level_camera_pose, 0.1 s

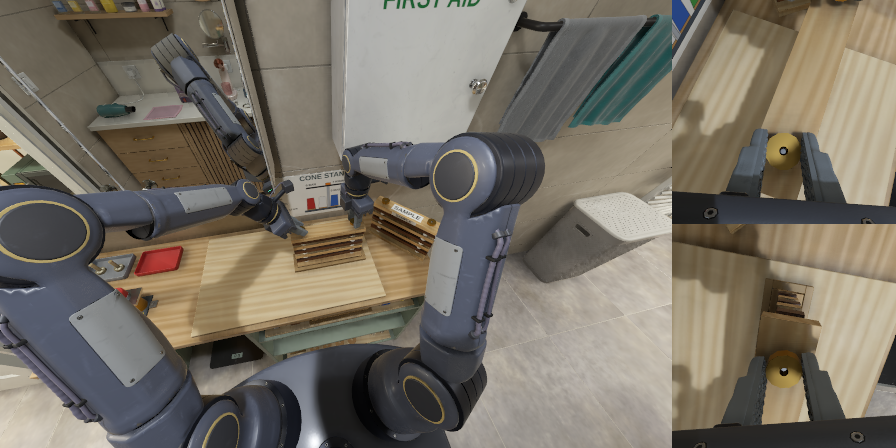R 58 537 472, 0 100 0, 45 0 -89, 27. L -107 535 437, 51 82 26, 46 0 -89, 25. Base. Camera 743, 0 76 65, 100 0 0
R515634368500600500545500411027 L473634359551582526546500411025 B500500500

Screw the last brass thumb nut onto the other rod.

R514634368500600500545500411018 L473634359551582526546500411039
